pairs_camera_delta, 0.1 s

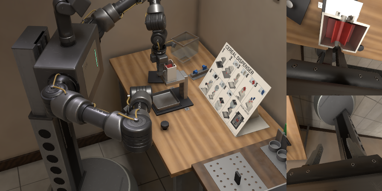R -85 130 1668, -37 45 81, -64 51 -57, 68. L 85 -119 1909, 5 77 63, 35 58 -74, 11. Base. Camera 1342, -5 -77 -64

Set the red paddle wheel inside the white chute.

R: position x=+0 y=+0 z=+0 | L: position x=+0 y=+8 z=+7 rotation rx=-0.1 ry=+0.0 rz=-0.1 grip=-10 | base forward=+0 left=+0 turn_left=+0.0
